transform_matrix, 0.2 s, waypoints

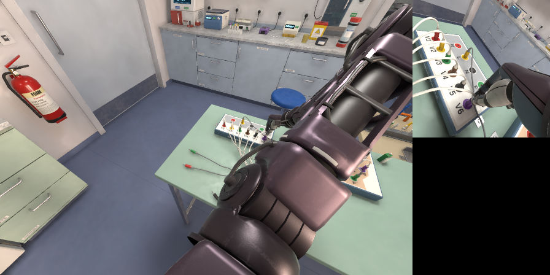R 127 -609 935, 11 8 -99, 63 -78 1, 0, tips 12 33 106, 14 44 106, 5 37 63, -8 34 55, -18 33 50. Base. Head -56 48. Camera 92 -68 1412, 37 -56 -74, -83 -55 0
matrix: 0.768 0.630 0.114 0.127 0.625 -0.777 0.081 -0.609 0.139 0.009 -0.990 0.935; gripper: 0.000; thumb: 0.012 0.033 0.106; index: 0.014 0.044 0.106; middle: 0.005 0.037 0.063; ring: -0.008 0.034 0.055; little: -0.018 0.033 0.050
base: 0.000 0.000 0.000
head: -0.986 0.830

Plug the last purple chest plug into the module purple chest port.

matrix: 0.769 0.630 0.111 0.127 0.624 -0.777 0.084 -0.609 0.139 0.005 -0.990 0.921; thumb: 0.016 0.061 0.092; index: 0.020 0.016 0.091; middle: 0.005 0.037 0.060; ring: -0.008 0.034 0.053; little: -0.018 0.033 0.048
